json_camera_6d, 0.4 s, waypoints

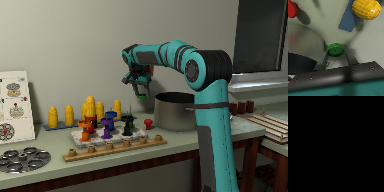R -8 -10 1561, 19 79 59, -87 -15 47, 52. Camera 505, 3 -97 -24
{"arm": {"position": [-0.008, -0.010, 1.561], "rotation": [-0.458, 0.596, -0.659, -0.870, -0.146, 0.472], "gripper": 0.052}}

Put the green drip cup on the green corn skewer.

{"arm": {"position": [-0.056, 0.007, 1.403], "rotation": [-0.005, 0.631, -0.776, -0.999, -0.029, -0.017], "gripper": 0.047}}
